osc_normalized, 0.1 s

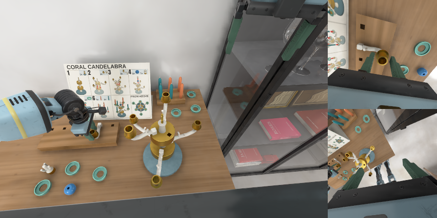R 430 -240 502, 0 -1 -100, -33 -94 1, 110. L 509 282 98, 5 1 -100, -100 1 -5, 44. Base. Camera 134 -6 664, 65 -5 -75, -8 -100 0

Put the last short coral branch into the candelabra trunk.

[0.000, 0.000, 0.000, 0.000, 0.000, 0.000, -1.00, 0.000, 0.000, 0.000, 0.000, 0.000, 0.000, 0.93, 0.000, 0.000, 0.000]
